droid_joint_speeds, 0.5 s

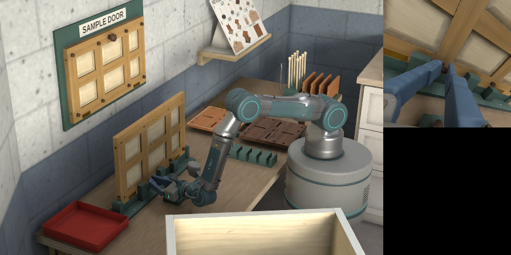R joints -54 68 92 -113 79 -27, 603 400 78, 98 -19 -5, -18 -97 17, 12. Torso joints 136. Base. Camera -473 2214 1310, 40 -81 -43, -90 -45 0

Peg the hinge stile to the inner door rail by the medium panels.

[0.02, 0.01, -0.04, 0.00, 0.00, -0.02, 0.90, 0.000, 0.000, 0.000, 0.000]
